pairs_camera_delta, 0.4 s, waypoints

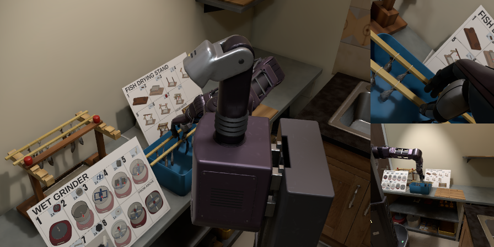R -22 50 1488, -1 80 60, -79 -37 48, 17, tips 12 24 105, 20 54 106, 5 54 106, -8 34 55, -18 33 50. Base. Camera 1079, 1 -80 -60

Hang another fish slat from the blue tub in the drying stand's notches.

position x=-1 y=+19 z=+15 grip=+1 thumb thumb_x=+0 thumb_y=+0 thumb_z=+0 index index_x=+0 index_y=+1 index_z=+0 middle middle_x=+0 middle_y=+1 middle_z=+0 ring ring_x=+0 ring_y=-1 ring_z=+0 little little_x=+0 little_y=+0 little_z=+0 | base forward=+0 left=+0 turn_left=+0.0
